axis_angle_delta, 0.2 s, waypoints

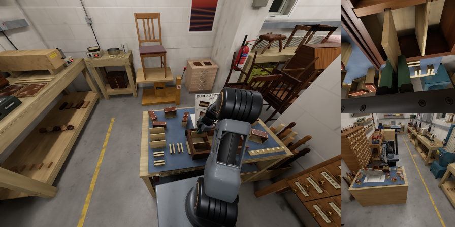R 445 -132 925, 2 28 -96, -100 6 0, 5. Base. Head -11 45. Camera 19 151 1562, 70 -14 -70, -19 -98 0

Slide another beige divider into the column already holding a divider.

position: 0.0 0.0 -3.5; rotation: 0.51 0.73 -0.46 0.1; gripper: 0.0
base: 0.0 0.0 0.0
